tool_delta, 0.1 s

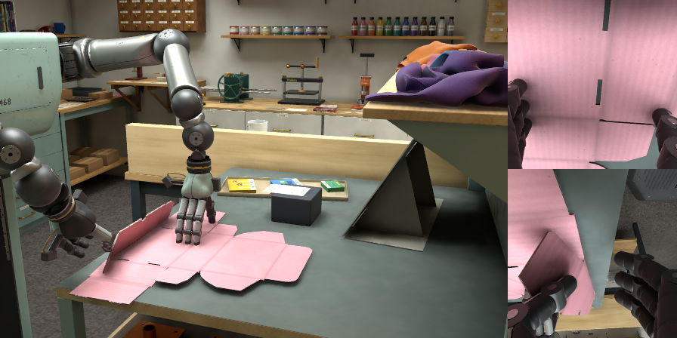R -338 450 1031, 20 76 61, -95 0 31, 39, tips 0 -26 143, 23 31 146, 0 32 146, -23 31 146. L -133 483 1216, 0 100 -2, 31 2 95, 126, tips 0 75 145, 23 -75 146, 0 -75 146, -23 -74 146. Base. Camera 1352, 0 26 96, 100 0 0

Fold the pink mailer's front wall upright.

R477486520500500499504t500496501i500498500m500498500r500499501 L503499517497500501490t500487505i500510504m500504502r500502501 B500500500
